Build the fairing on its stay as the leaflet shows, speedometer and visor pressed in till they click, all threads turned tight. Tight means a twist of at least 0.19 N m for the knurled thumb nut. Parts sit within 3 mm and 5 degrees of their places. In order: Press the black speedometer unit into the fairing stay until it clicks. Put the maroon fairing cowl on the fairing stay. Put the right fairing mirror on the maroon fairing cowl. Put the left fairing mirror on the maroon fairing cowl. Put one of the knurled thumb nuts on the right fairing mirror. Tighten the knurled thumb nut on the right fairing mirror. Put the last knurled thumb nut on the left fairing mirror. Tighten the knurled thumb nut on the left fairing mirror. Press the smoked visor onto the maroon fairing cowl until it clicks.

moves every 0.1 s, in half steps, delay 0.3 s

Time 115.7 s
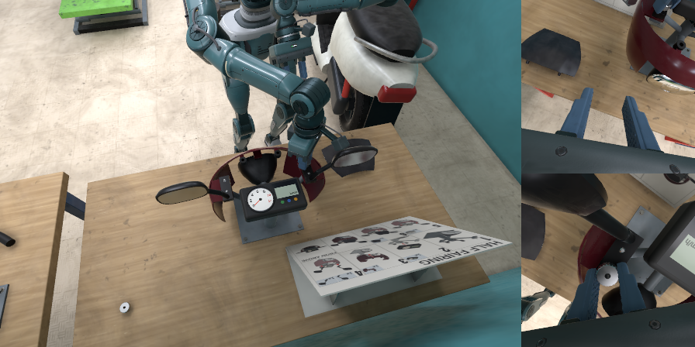C561 R531644337511599492434501425023e470595393 L529633393524577441408499461036e589587444

R496500502513610491500
R498500501512610489500
R498498501513610491500e511512508
R498498501511610492500
R497498499510610490500
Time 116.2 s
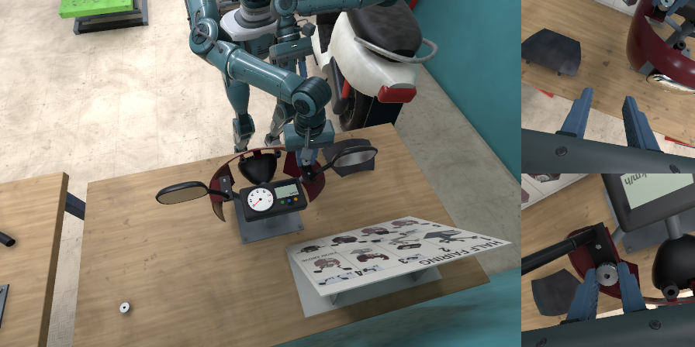C561 R531644337510599492401511513024e471597394 L529633393524577441408499461036e589587444

R497498499510610490500
R497498499512610489500
R497498499513610491500
R497498499511604492500
R497498499506568494500
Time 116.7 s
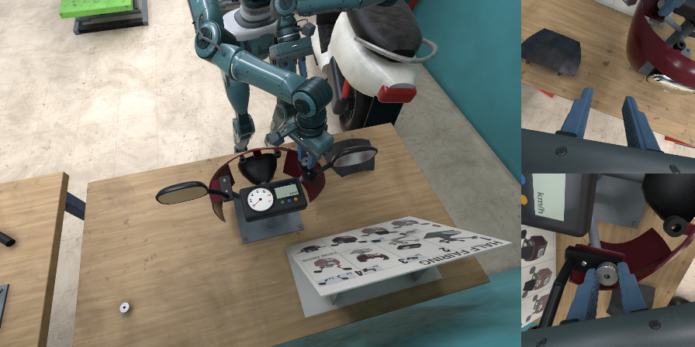C561 R531644337511599492457512589024e474599395 L529633393524577441408499461036e589587444

hold
hold
hold
R498498501501502502514
hold
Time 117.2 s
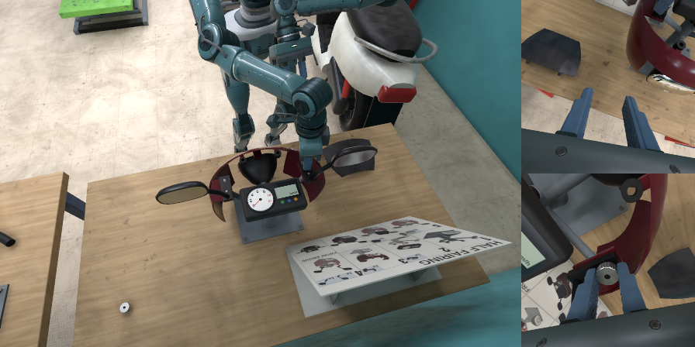C561 R531644336511599492504508600023e475600396 L529633393524577441408499461036e589587444

hold
R500502500
R500502500496476502500
R500500500494434506500
R501500502490404507500
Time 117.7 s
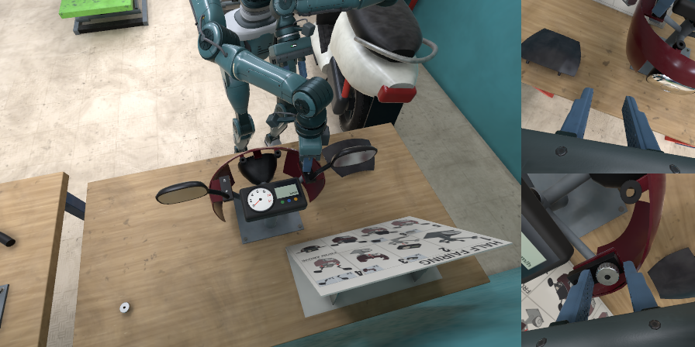C561 R531644337510599492505507600037e475599396 L529633393524577441408499461036e589587444

R501500502489394508500
R499502503490392510500e495498498
R498500501490392510500
R499500503490392510500
R498500501489392508500
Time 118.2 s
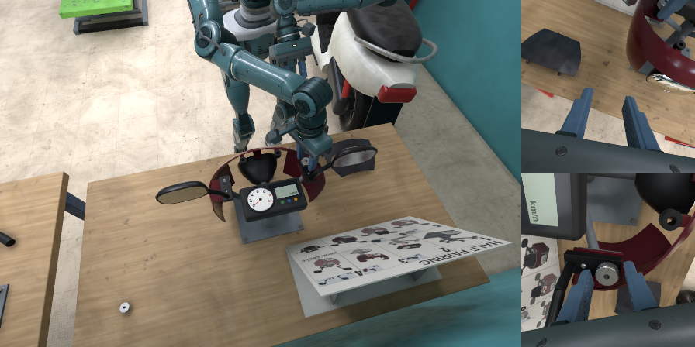C561 R531644337510599492433513573037e473598395 L529633393524577441408499461036e589587444

R498500501489392508500
R496500500489392508500
R498500501490392510500
R498500501490394510500
R497500499489392508500
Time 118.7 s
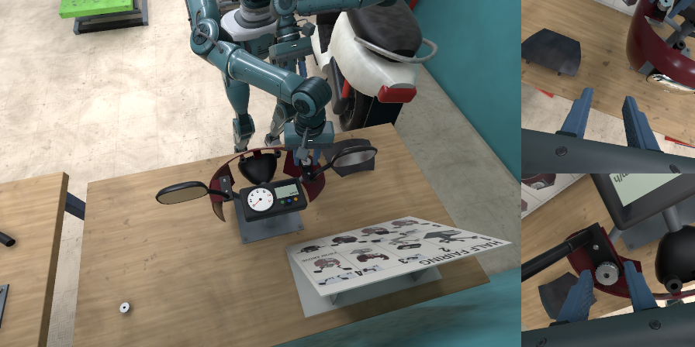C561 R531644337510599492402509484037e471596394 L529633393524577441408499461036e589587444

R497500499489392508500e495498498
R497502499490392510500
R500502500490392510500
R499500498489392508500
R499500498489392508500
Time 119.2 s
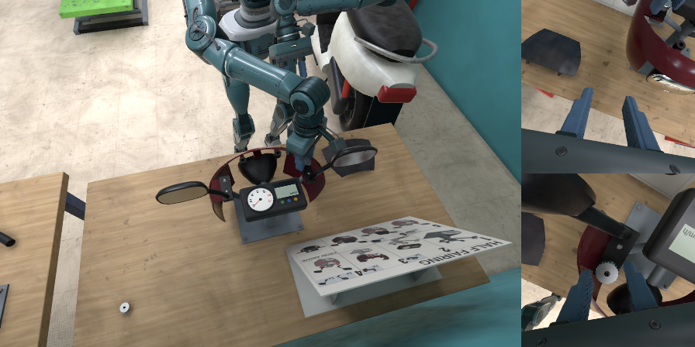C561 R530644337510599492458497409037e470594393 L529633393524577441408499461036e589587444

R498500496490392510500
R498500496490392510500
R502500499490392510500
R501500497489392508500
R501498497490392507500
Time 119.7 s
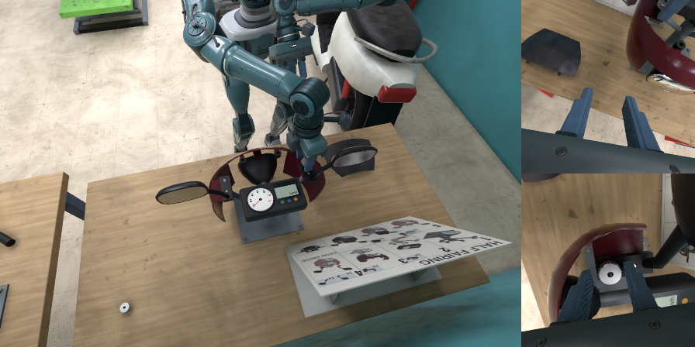C561 R530644336510599492552488415037e469592392 L529633393524577441408499461036e589587444

R499500498490392510500e502496499
R502500499490416507500
R503500501496456505500
hold
hold
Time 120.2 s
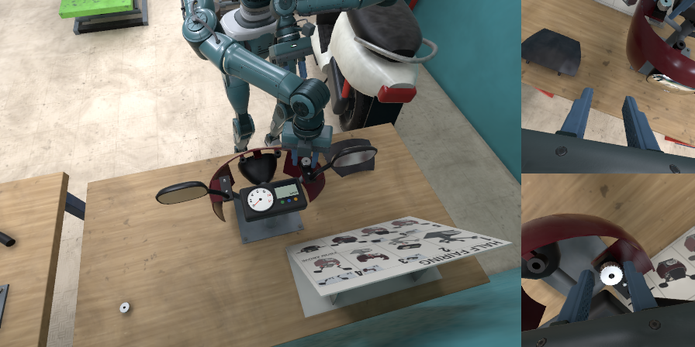C561 R530644336510599492599489491037e469590391 L529633393524577441408499461036e589587444

hold
R500500500500500500463
hold
hold
hold
hold
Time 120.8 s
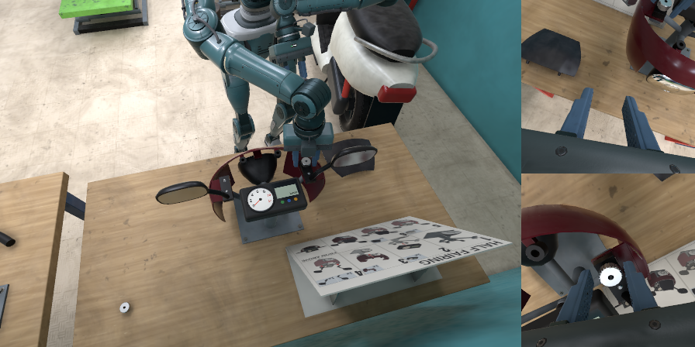C561 R530644336510599492599490497029e469590391 L529633393524577441408499461036e589587444

hold
R495502498504526498500
R495502498508568494500
R495502498510600490500
R493502499510610490500
R493502499510612490500
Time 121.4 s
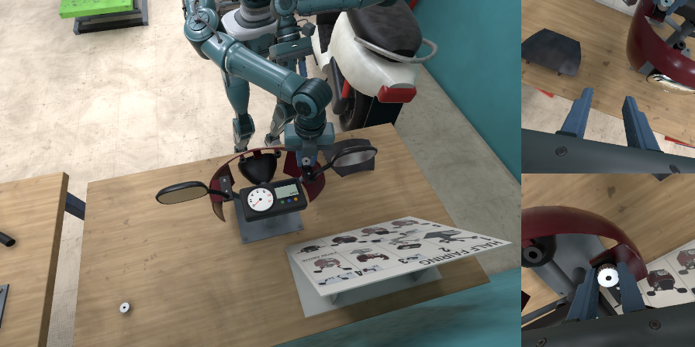C561 R531644336509599492598489484023e470590392 L529633393524577441408499461036e589587444

R493502499510612490500e493514504
R494502501509614488500
R492502502510614490500
R492502502510612490500
R492502502511614492500
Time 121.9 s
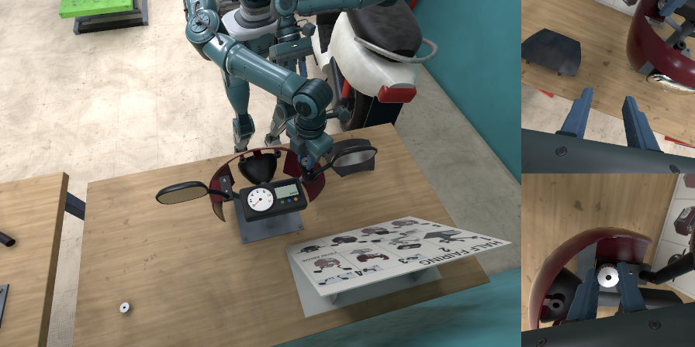C561 R531644336510599492541489409023e470592392 L529633393524577441408499461036e589587444

R493500504511614492500
R493500504511614492500e500516504
R493500504513612491500
R496500505513612491500
R496500505515614490500
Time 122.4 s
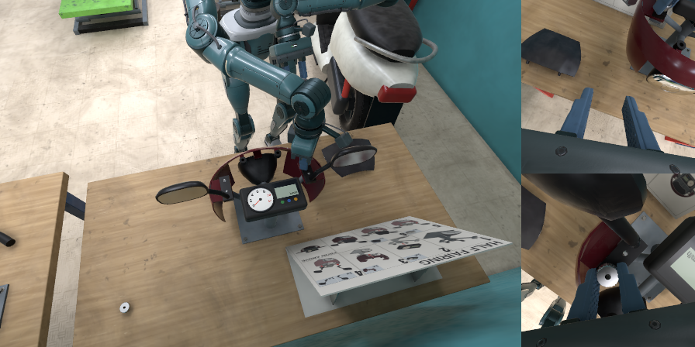C561 R531644336511599491445498417022e470595393 L529633393524577441408499461036e589587444

R496500505516614487500
R496498505515612485500
R497498504513614486500
R497498504514614488500
R496498502513614486500
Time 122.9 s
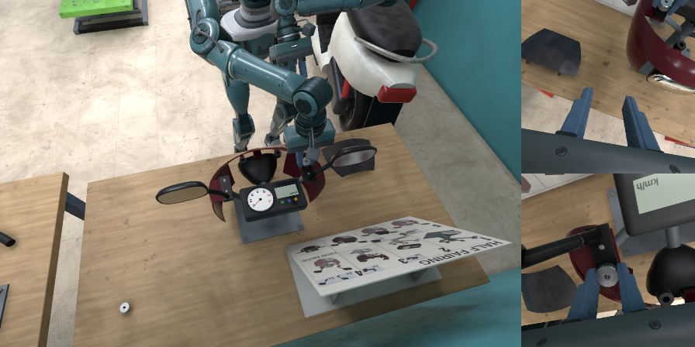C561 R531644337509599491400509501023e471597394 L529633393524577441408499461036e589587444

R496498502511614487500e507516505
R498498501512614489500
R498498501509588491500
R496498502504546495500
hold
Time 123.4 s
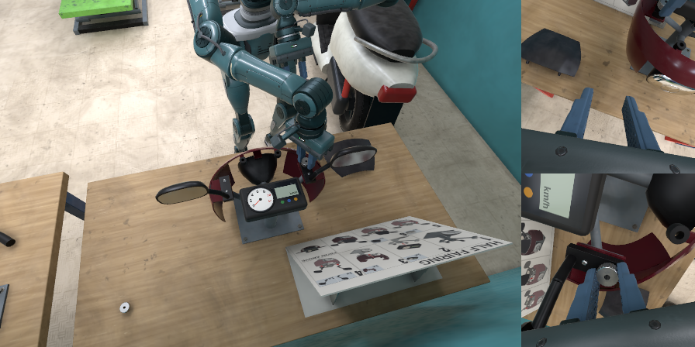C561 R531645337510599492449512585023e474599395 L529633393524577441408499461036e589587444

hold
R496498502504546495500
R498498501508584494500
R498498501506570494500
hold
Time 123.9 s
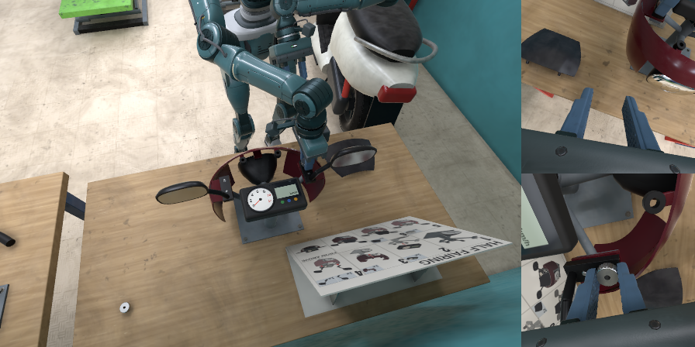C561 R531645337510599492479510597023e475600396 L529633393524577441408499461036e589587444

hold
hold
R498498501504546495500
R497496499510586493500
R497496499506568494500
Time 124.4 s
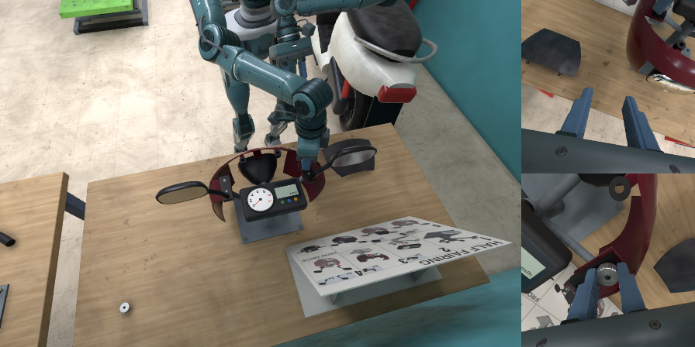C561 R531645336510599492518506598023e475600396 L529633393524577441408499461036e589587444

R498498501504528498500
R498498501
hold
R498498501500500500515
hold
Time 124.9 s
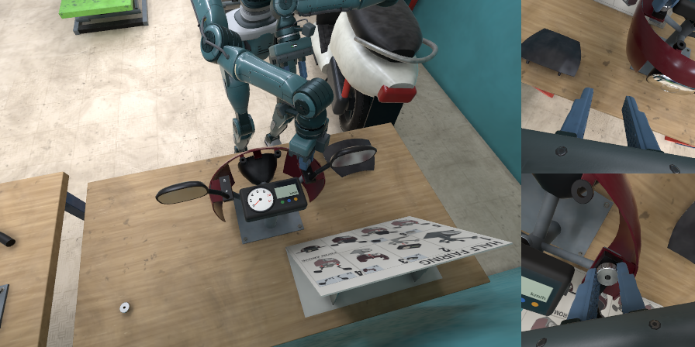C561 R531645336510599492556501583022e476601397 L529633393524577441408499461036e589587444

hold
hold
R500500500500494500500
R502500499496462502500
R502500499492426506500
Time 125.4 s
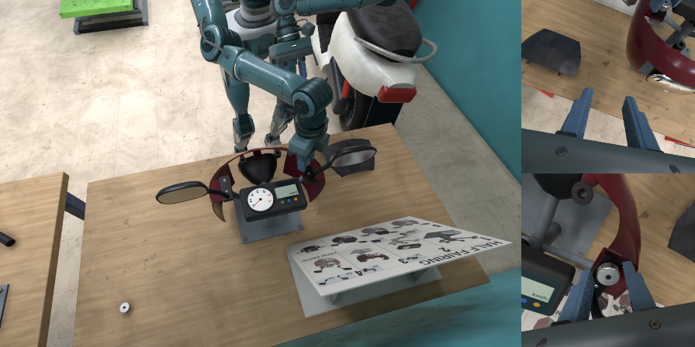C561 R531644336510599492556501583037e476601397 L529633393524577441408499461036e589587444

R500500500491408509500
R501500502491404509500
R501500502490404507500e495500498
R501500502490404507500
R499502503490404507500
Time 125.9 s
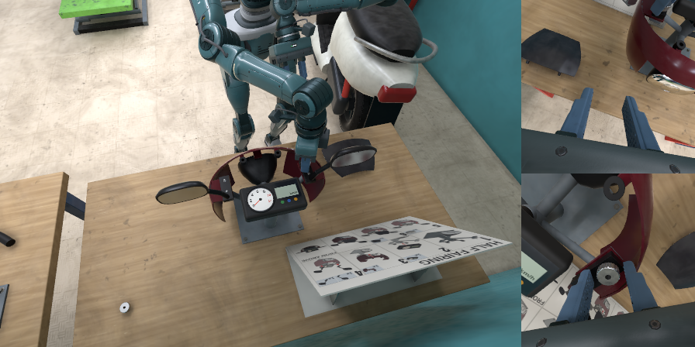C561 R531644336510599492507507599037e475599396 L529633393524577441408499461036e589587444

R499500503489404508500
R497500504489404508500
R499500503490404507500
R498500501491404509500
R498500501491410509500
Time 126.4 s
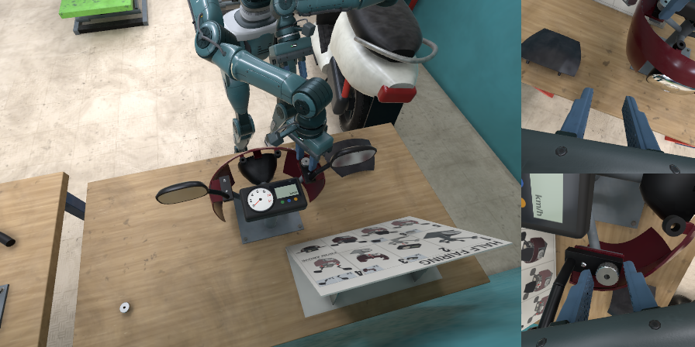C561 R531644337510599492428513569037e472598395 L529633393524577441408499461036e589587444

R498500501494444506500
R500502500498478501500
R500500500
hold
R500500500500500500463
